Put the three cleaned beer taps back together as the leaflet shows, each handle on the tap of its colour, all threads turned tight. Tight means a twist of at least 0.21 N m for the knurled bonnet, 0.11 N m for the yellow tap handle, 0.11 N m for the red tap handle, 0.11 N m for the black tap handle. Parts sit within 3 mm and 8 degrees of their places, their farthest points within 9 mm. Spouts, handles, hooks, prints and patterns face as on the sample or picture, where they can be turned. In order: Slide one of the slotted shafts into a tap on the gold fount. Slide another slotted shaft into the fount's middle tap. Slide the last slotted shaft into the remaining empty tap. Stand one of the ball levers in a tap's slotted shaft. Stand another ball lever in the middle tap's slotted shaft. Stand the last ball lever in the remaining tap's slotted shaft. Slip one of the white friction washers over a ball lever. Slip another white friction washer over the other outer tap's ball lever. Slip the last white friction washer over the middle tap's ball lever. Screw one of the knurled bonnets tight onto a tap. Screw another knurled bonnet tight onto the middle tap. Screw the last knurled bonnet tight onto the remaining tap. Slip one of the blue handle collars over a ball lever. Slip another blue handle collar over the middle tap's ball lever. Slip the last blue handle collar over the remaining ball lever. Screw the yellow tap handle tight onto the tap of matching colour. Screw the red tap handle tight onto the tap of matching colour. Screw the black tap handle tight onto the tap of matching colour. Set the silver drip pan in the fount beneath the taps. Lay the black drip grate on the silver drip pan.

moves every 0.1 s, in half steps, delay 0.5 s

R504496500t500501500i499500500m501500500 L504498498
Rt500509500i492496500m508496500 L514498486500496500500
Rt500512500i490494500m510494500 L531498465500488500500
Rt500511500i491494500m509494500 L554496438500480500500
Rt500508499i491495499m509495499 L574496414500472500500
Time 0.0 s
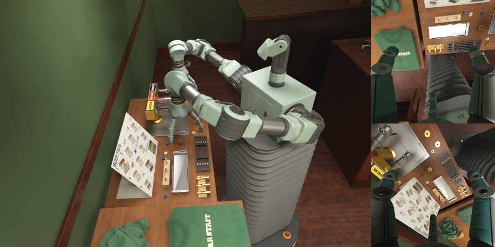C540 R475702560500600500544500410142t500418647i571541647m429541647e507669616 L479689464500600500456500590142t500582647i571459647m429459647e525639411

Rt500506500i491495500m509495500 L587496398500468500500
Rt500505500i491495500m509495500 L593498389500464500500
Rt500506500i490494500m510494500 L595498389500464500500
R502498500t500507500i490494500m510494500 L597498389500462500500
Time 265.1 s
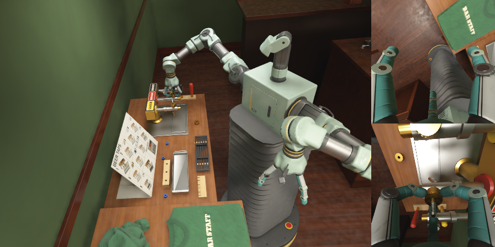C540 R457750617500600500416500554027t500479631i520511632m482511631e519660630 L567688387500600500400500503142t500582647i571459647m429459647e629656368

R504496500500642502500t500505497
R504496500500644502500t500506497i489495494m509495495
R504496500500644500500t500507496i487495493m510494494
R504496500500644500500t500509495i486494491m512493492
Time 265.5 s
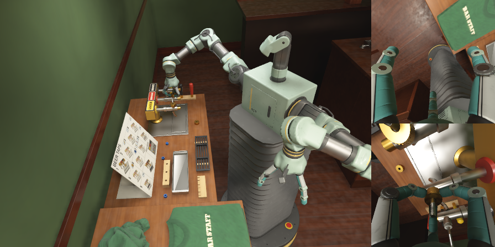C540 R457750617501600500444500583027t500478631i520510632m482510631e519660630 L567688387500600500400500503142t500582647i571459647m429459647e629656368

R504496500500644500500e500508502
R504496500500644500500
R504496502500644500500i486494492
R504496502500644500500
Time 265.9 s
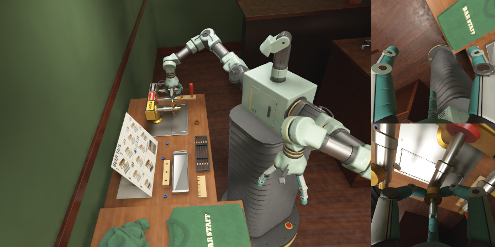C540 R457750617500600500519500598027t500478632i520510632m482510631e520661630 L567688387500600500400500503142t500582647i571459647m429459647e629656368

R504496502500644500500e500510502
R504496502500644500500
R504496502500644500500
R504496502500644500500
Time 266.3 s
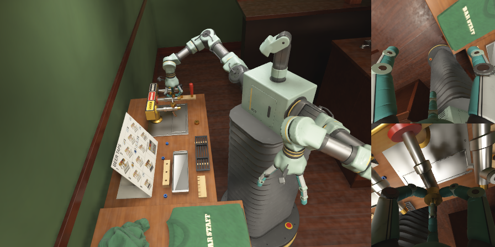C540 R457750617500600499584500555027t500478632i519510632m482510631e520661630 L567688387500600500400500503142t500582647i571459647m429459647e629656368

R506496502500644500500
R506496502500646500500e504510504
R506496502500646500500
R506496500500644500500
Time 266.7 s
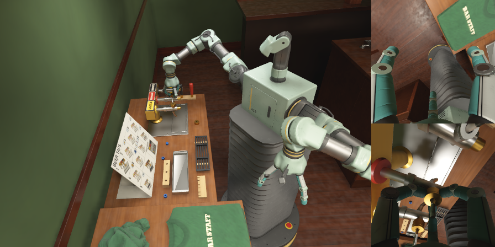C540 R457750617500600499597500478026t500478632i518511632m481509631e520662631 L567688387500600500400500503142t500582647i571459647m429459647e629656368

R506496500500644500500
R506496500500644500500i488492492m514495492
R506496500500642500500
R506496500500636500500e500512502
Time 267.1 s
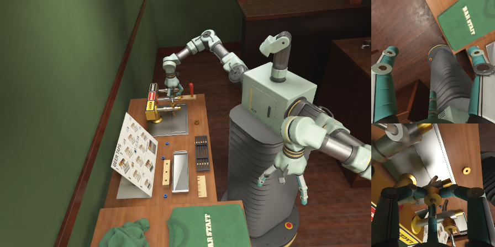C540 R457750617499600500551500414026t500478632i518511632m481509631e521663631 L567688387500600500400500503142t500582647i571459647m429459647e629656368

R506496500500626500500
R506496500500608500500
R506496500500586500500
R506496500500554500500
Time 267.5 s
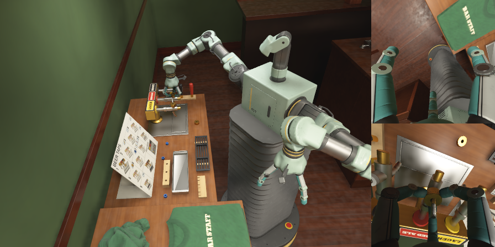C540 R456750617499600500465500406026t500479631i518511632m481510631e521664631 L567688387500600500400500503142t500582647i571459647m429459647e629656368

hold
hold
hold
hold
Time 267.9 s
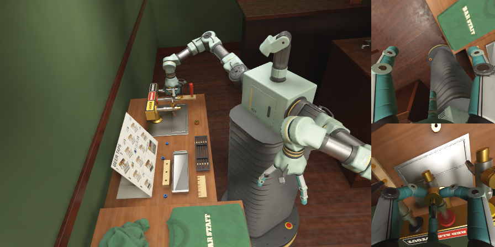C540 R457750617500600500416500446026t500479631i519511632m481510631e521666632 L567688387500600500400500503142t500582647i571459647m429459647e629656368

R504496500
hold
hold
hold
